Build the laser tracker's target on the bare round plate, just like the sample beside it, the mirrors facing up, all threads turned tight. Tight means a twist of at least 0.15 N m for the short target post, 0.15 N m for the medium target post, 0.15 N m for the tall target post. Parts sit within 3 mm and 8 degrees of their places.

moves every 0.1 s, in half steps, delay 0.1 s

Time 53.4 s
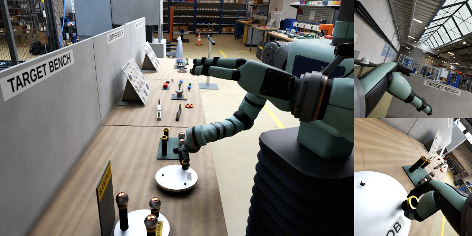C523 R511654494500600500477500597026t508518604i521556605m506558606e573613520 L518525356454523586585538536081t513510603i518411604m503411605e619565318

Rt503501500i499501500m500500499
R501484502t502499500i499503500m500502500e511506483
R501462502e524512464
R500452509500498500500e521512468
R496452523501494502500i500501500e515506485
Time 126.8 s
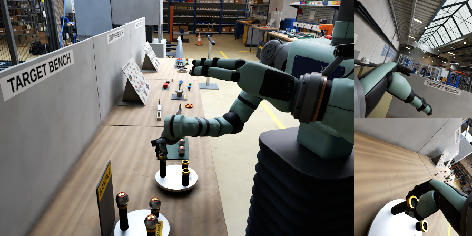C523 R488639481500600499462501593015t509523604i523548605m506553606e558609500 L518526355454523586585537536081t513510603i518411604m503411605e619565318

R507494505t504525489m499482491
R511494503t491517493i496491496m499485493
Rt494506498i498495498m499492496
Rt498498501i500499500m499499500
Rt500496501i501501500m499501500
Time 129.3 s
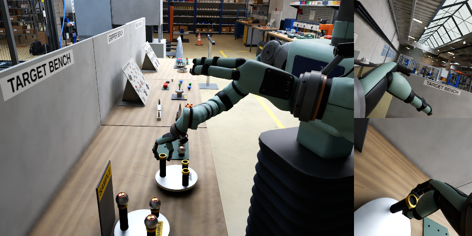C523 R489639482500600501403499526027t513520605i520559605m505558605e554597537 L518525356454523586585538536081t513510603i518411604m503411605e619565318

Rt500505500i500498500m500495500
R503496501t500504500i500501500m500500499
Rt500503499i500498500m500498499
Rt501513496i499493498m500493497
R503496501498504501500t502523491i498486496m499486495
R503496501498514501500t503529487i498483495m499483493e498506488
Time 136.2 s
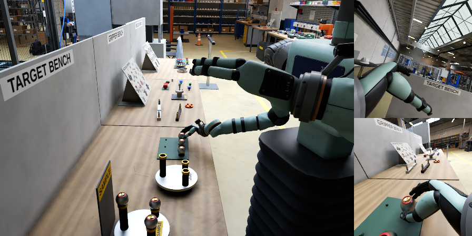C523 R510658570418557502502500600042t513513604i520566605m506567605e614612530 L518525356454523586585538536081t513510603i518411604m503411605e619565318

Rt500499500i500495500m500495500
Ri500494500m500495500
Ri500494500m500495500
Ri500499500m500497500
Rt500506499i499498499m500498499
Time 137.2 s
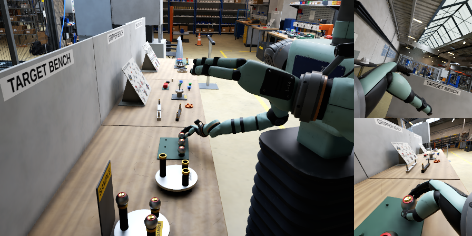C523 R510659570418557502502500600032t513515604i520560606m505560605e614612530 L518525356454523586585538536081t513510603i518411604m503411605e619565318

hold
R501480497t501513498m500493498
R499462489
R493452472498496501500
R488446449498490501500e515494506
R483444427501484502500e514496504
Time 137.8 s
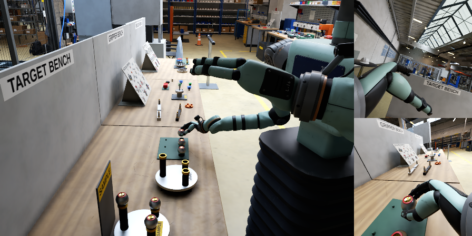C523 R509651565418557499500501600032t512515605i520559606m505559605e616612530 L518525356454523586585538536081t513510603i518411604m503411605e619565318

R479448413501478502500e507498501
R477454405500476500500e501500497
R476456403500476500500e493502495
R475460402498476501500e487506493
R475464402498476501500e482508492
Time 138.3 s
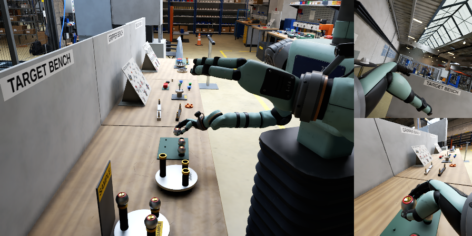C523 R503638539419557483480500598032t512515605i520559605m505559605e617611529 L518525356454523586585538536081t513510603i518411604m503411605e619565318

R474466400500476500500e475510491
R474466400500476500500e471510489
R473468398498476501500e466510484
R474472400498476501500e461510483
R474476400500476500500e458510482
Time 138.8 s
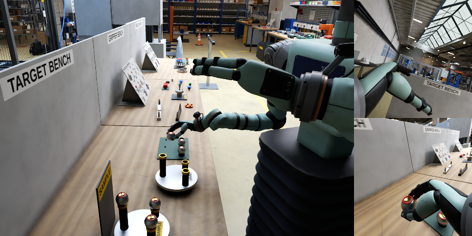C523 R496630510425557466459500591032t512515605i520559605m505559605e610614525 L518525356454523586585538536081t513510603i518411604m503411605e619565318

R475478402500478500500e451508490
R478484411497482499500e449504499
R483490425497486499500e457504489
R488498445500492500500e471504484
R492502465500496500500e478502494
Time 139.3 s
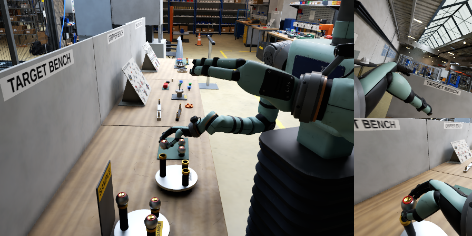C523 R490626487432557454445501583032t512515605i520559605m505559605e597617521 L518525356454523586585538536081t513510603i518411604m503411605e619565318

R498500485
hold
R504498503
hold
R501500502
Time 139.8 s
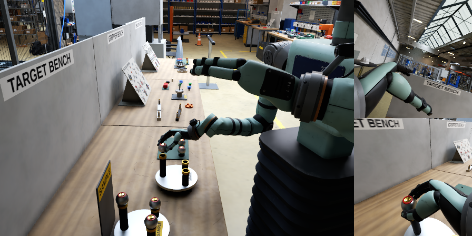C523 R489627482432557453444501583032t512515605i520559605m505559605e595617520 L518525356454523586585538536081t513510603i518411604m503411605e619565318

R500510504499498503500
R501520506
R503518505498500501500
R504510503
hold
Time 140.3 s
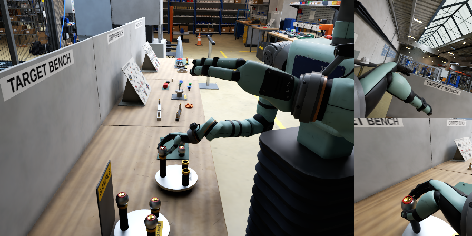C523 R489631482432556452443501582032t512515605i520559605m505559605e595617521 L518525356454523586585538536081t513510603i518411604m503411605e619565318

R501498502
R501498502t500514497m500494498
hold
Rt500511498i500495499m500496499
Rt500503500i500498500m500498500
Rt500499500i500501500m500501500
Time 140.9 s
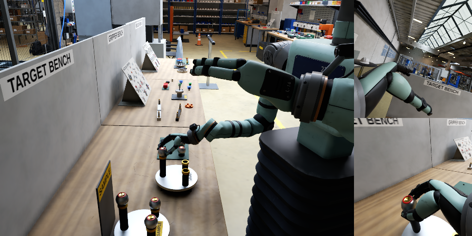C523 R489632482432556452443501582032t512515604i520559606m505560605e596617521 L518525356454523586585538536081t513510603i518411604m503411605e619565318

Rt500498500m500501500
Rt500498500i500502500m500502500
R501498502t500498500i500502500m500502500
Rt500495500i500508500m500507500
Ri500508500m500508500
Rt500497500
hold
Rt500501500
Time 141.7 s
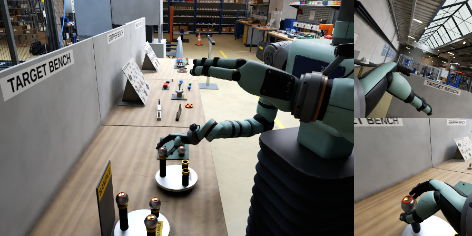C523 R489632482432556452443501582048t512508605i520569606m505569605e596617521 L518525356454523586585538536081t513510603i518411604m503411605e619565318

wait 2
R504496503
R507492505
R518480513
R529472523t500499500i500501500m500501500e523494521
R534476541500504500500e531492531
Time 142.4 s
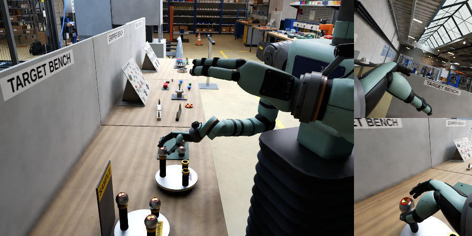C523 R491629484432556452443501582048t512509605i520569606m505570605e597616522 L518525356454523586585538536081t513510603i518411604m503411605e619565318

R536486558500508500500
R543498577500514500500
R548508595502520499500
R547514602502522499500e564476529
R547518602502522499500e558474527
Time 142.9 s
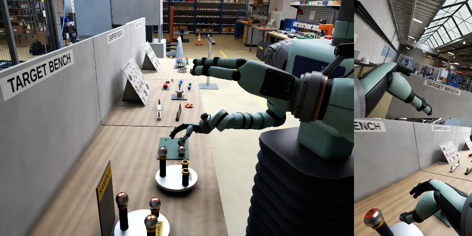C523 R503629504427557461453501588049t512508605i520570606m505570605e611613529 L518525356454523586585538536081t513510603i518411604m503411605e619565318

R545522603502524499500e556476519
R544526604502524499500e551478513
R543528602501524497500e545480507
R542532600501524497500e537482505
R538534598503524496500e529484502
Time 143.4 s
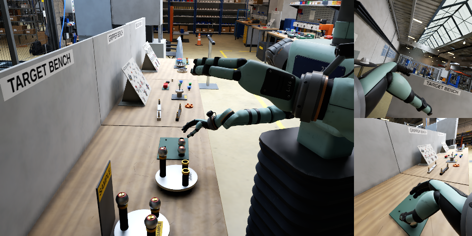C523 R515636533422558478474501596049t512508605i520570606m505570605e626606535 L518525356454523586585538536081t513510603i518411604m503411605e619565318

R533536589503522496500e522492490
R524534569502514499500e513502479
R514528545500508500500
R505516522
hold
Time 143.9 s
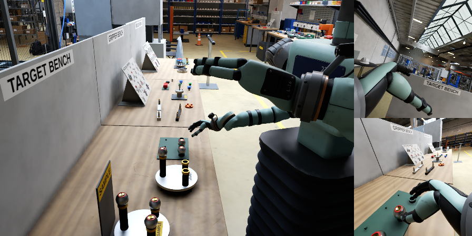C523 R521645552420559489487500599049t512508605i520570606m505570605e631604534 L518525356454523586585538536081t513510603i518411604m503411605e619565318

hold
hold
hold
R486520499
R470542499
R460548497
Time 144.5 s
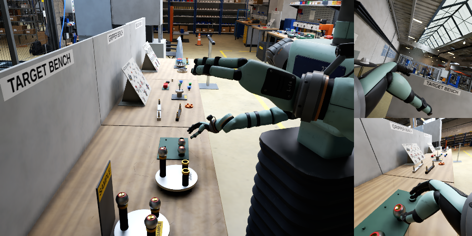C523 R519649552420559489487500599049t512508605i520570606m505570605e630605533 L518525356454523586585538536081t513510603i518411604m503411605e619565318

R455546497t500503500i500498500m500497500
R462534498t500505500i500496500m500495500
R474518498m500495500
R488506500t500505500i500495500m500495500
Rt500504500i500494500m500495500
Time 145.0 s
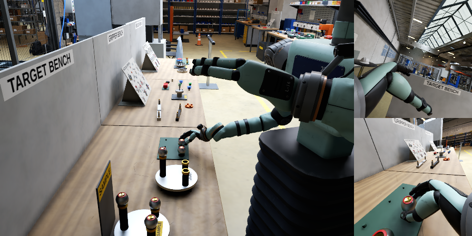C523 R509658551420559489487500599041t512512605i520567606m505566605e618611529 L518525356454523586585538536081t513510603i518411604m503411605e619565318

R503498501t500504500i500494500m500495500
Rt500499500i500493500m500495500
Ri500493500m500497500
Rt500503499i500497499m500498499
Rt501510499i499497499m500497499
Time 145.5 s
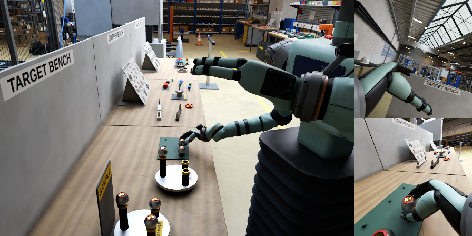C523 R509658551420559490487500599035t512513605i521560606m505561606e617612529 L518525356454523586585538536081t513510603i518411604m503411605e619565318

Rt501516497i499495498m500495498
R502494499t501511499i499496499m500496499
R501480497i499494499m500495499
R501464490500498500500t501510499
R500452468500492500500t501511498
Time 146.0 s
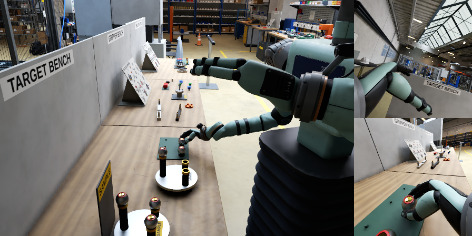C523 R509656550420560489487500599033t512515605i520560605m505561605e618611529 L518525356454523586585538536081t513510603i518411604m503411605e619565318

R500446443500486500500t501512498m500494498
R504450420500480500500t502514497i499493498e518492504
R502454405501474502500t502515497m500493498e515492506
R500458397500472500500e508496502
R500464393498470501500e502500499
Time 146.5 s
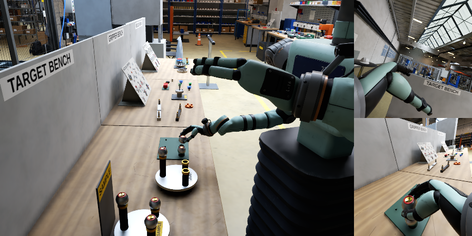C523 R510643530424560476470500595032t512516605i520560605m505561605e623610530 L518525356454523586585538536081t513510603i518411604m503411605e619565318

R499468391498470501500e496502497
R500470393500472500500e489506497
R501474390500470500500e484508495
R501478390498470501500e479510491
R501480390498470501500e473512488
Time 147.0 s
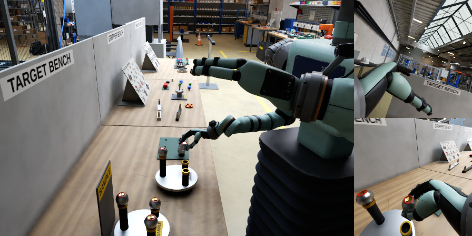C523 R510636502432560459448500585032t512516605i520560605m505561605e621611528 L518525356454523586585538536081t513510603i518411604m503411605e619565318

R501484390500472500500e469512485
R500490402500476500500e469514481
R499494416498480501500e465510487
R502502437497486499500e465508499
R501506461e476504497
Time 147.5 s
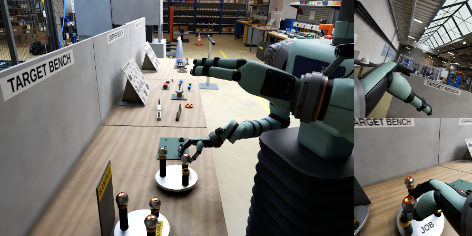C523 R511633471443560443429500570032t512516605i520560605m505561605e613614523 L518525356454523586585538536081t513510603i518411604m503411605e619565318

R502506483
hold
hold
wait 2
R499496503
R500496504
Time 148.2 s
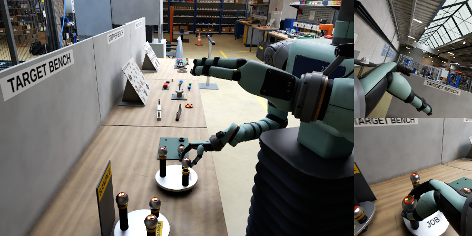C523 R511635467445560442428501569032t512516605i520560605m505561605e610615522 L518525356454523586585538536081t513510603i518411604m503411605e619565318

hold
hold
hold
R499510503501500497500
R498520501502500495500
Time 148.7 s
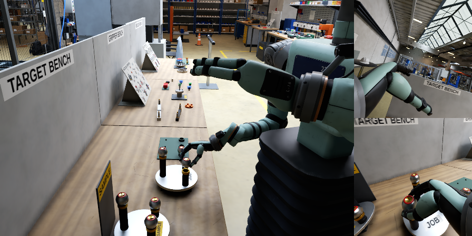C523 R511635468445560442428501569032t512516605i520560605m505561605e610615523 L518525356454523586585538536081t513510603i518411604m503411605e619565318

R501518502503500496500
R501510502
R501504502
hold
hold
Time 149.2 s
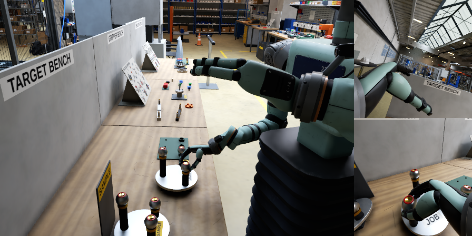C523 R511639467446562443428501569032t512516605i520560605m505561605e610615522 L518525356454523586585538536081t513510603i518411604m503411605e619565318

hold
Rt502511498i499495499m500495498
Rt501504500i500498500m500498500
R501500502t500499500i500501500m500501500
Ri500501500m500502500
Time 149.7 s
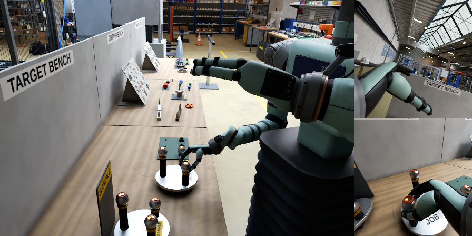C523 R511639467446562443428501569033t513515605i520560605m505561605e610615522 L518525356454523586585538536081t513510603i518411604m503411605e619565318

R501498502t500498500i500502500m500502500
Rt500498500i500502500m500503500
Rt500495500i500506500m500506500
Rt500495500i500507500m500507500
Rt500497500
hold
